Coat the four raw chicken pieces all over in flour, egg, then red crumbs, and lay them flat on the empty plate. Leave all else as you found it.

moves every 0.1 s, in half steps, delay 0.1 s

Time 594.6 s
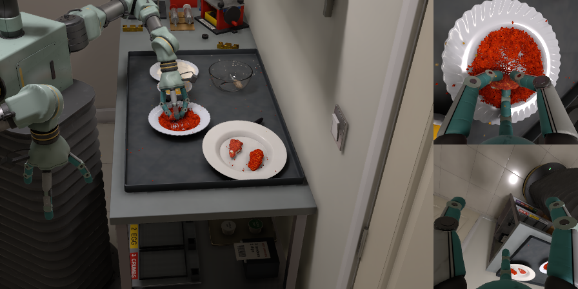C536 R410721505500600500495500600142t500418647i571541647m429541647e346678483 L473770665517589458504457410018t500517647i513493647m483491647e430701750

hold
hold
L498480501
L498460501
L502430499500498500500
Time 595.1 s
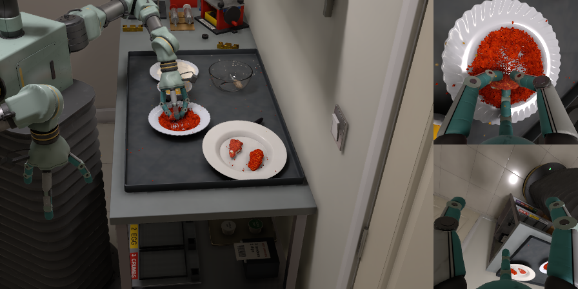C536 R410721505500600500495500600142t500418647i571541647m429541647e346678483 L473769665517589458504457410018t500517647i513493647m483491647e430701750

L508412493501494502500
L533420478503478508500
L562442458506460513500
L594468441509440520500
L615484428512426523500
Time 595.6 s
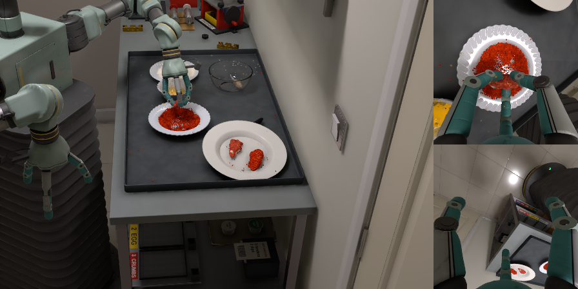C536 R410720505500600500495500600142t500418647i571541647m429541647e346678483 L478756662518590461514458410018t500517647i513493647m483491647e434699748

L624494423513420525500e645458373
L627496419513418525500e633454362
L627496419513416525500e621460352
L628494421513416525500
L629494421513416525500
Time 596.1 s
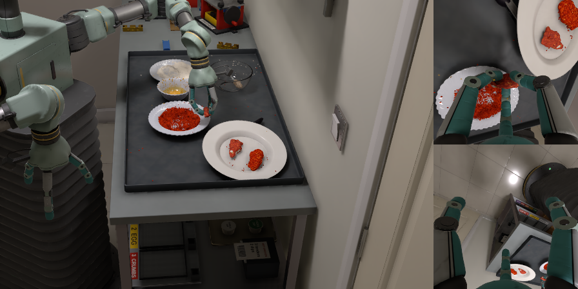C536 R411721505500600500495500600142t500418647i571541647m429541647e346678483 L502755648517596479565473429018t500517647i513493647m483491647e462691724

L628496421512418523500
L617500427511426521500
L603504436511434520500
L589512445510442518500
L576532456509450514500
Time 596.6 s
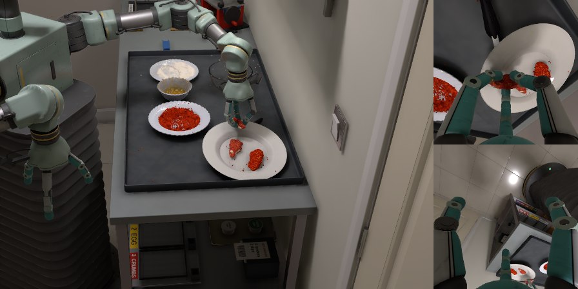C536 R411721505500600500495500600142t500418647i571541647m429541647e345678483 L527755633507600495596492472018t500517647i513493647m483491647e478689690

L562550464506460511500
L537556479504474505500
L518546492t500496498
Lt500500499i499500499m503501498
L499506504t500506499i505496499m497498499
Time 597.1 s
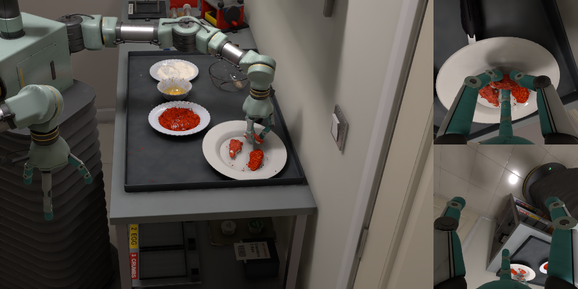C536 R410721505500600500495500600142t500418647i571541647m429541647e345678483 L539764625499600500600501497018t500517647i513493647m483491647e481695666

Lt500509500i509494500m494496500
Lt500508500i508494500m495496500
Li506496500m496497500
Lt500501500m498499500
Li501500500
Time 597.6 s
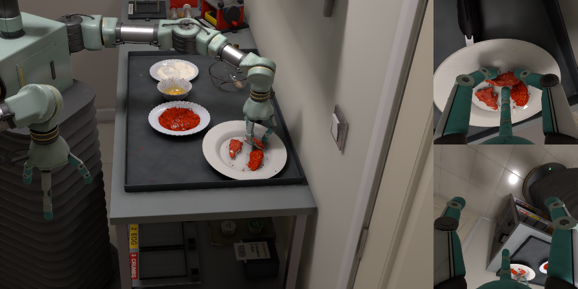C536 R410721505500600500495500600142t500418647i571541647m429541647e345678483 L539765626500600500600500498036t500527647i522487647m477487647e481696666

L496496501
hold
hold
L495496504
hold
